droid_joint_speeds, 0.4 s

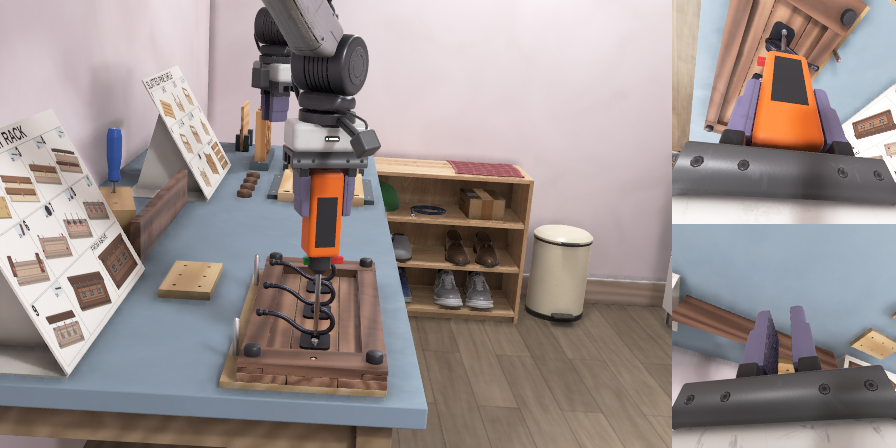R joints -46 61 -39 136 1 -65 28, 20 -290 229, 0 0 -100, -64 77 0, 15. L joints 6 77 -121 123 -31 -51 44, -90 388 214, 0 -1 -100, 96 29 0, 42. Torso joints 764. Base. Camera -96 1432 462, -1 -97 -25, -100 0 6

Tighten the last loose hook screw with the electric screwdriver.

[0.00, 0.00, 0.00, 0.00, 0.00, 0.00, 0.00, 0.84, 0.00, -0.04, 0.02, -0.06, 0.01, 0.02, 0.02, 0.66, 0.000, 0.000, 0.000, 0.000]
